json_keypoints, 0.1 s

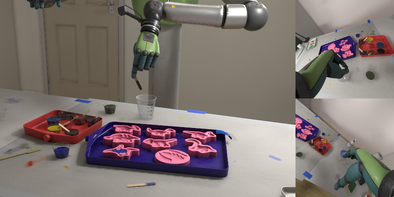R 573 -165 345, 0 0 -100, 98 20 0, 96, tips 15 -12 123, 21 106 124, 4 106 125, -13 107 122, -28 104 102. L 563 163 145, 10 -24 -97, -86 -52 4, 0, tips 15 -40 125, 16 -52 126, 6 -45 65, -10 -41 58, -22 -41 53. Camera 1494 709 400, -84 -45 -30, -48 88 2
{"right": {"points": [573.0, -164.8, 465.0, 516.1, -176.2, 345.0, 629.8, -153.2, 345.0], "thumb": [14.9, -12.0, 123.1], "index": [21.1, 105.6, 124.2], "middle": [3.9, 106.3, 125.3], "ring": [-12.6, 106.7, 121.6], "little": [-28.1, 104.3, 102.2]}, "left": {"points": [550.6, 192.4, 260.7, 553.9, 158.2, 145.3, 571.1, 168.5, 144.5], "thumb": [14.9, -40.3, 124.6], "index": [16.4, -52.3, 125.7], "middle": [6.1, -44.8, 65.2], "ring": [-9.9, -41.4, 58.1], "little": [-21.6, -41.5, 52.5]}}

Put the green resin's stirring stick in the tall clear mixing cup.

{"right": {"points": [573.0, -164.7, 465.1, 516.1, -176.2, 345.1, 629.8, -153.2, 345.1]}, "left": {"points": [533.7, 229.1, 254.0, 547.9, 180.1, 145.0, 565.3, 189.9, 144.7], "thumb": [16.0, -48.2, 122.2], "index": [17.6, -44.5, 122.9], "middle": [6.1, -44.8, 65.0], "ring": [-10.4, -40.9, 58.1], "little": [-21.3, -41.5, 52.4]}}
